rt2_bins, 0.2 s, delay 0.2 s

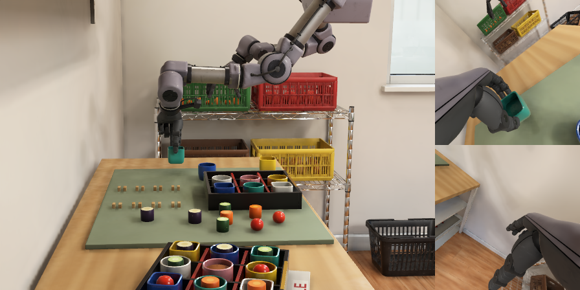R 340 -380 190, 0 0 -100, 100 0 0, 96, tips 15 -12 123, 26 105 124, 5 106 125, -16 106 122, -40 102 103. L 536 191 95, 0 0 -100, 0 100 0, 48, tips 15 -14 124, 23 -77 126, 5 -76 126, -11 -40 59, -27 -38 55. Base. Camera 535 2062 478, -7 -98 -20, -100 7 0

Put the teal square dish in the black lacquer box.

0 128 128 128 128 128 128 0 128 128 128 128 128 128 128 128 128 128 128 128 128 128 128 98 151 130 128 128 128 167 128 128 128 128 128 128 128 128 128 128 128 128 128 128 128 128 128 128
